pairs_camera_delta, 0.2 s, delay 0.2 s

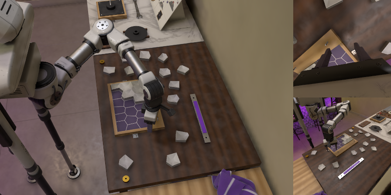R 24 111 1290, -1 62 79, -24 76 -60, 71. Base. Camera 1154, 0 -62 -78

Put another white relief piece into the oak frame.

position x=+57 y=+81 z=-61 rotation rx=-0.2 ry=+25.3 rz=+31.9 | base forward=+0 left=+0 turn_left=+0.0
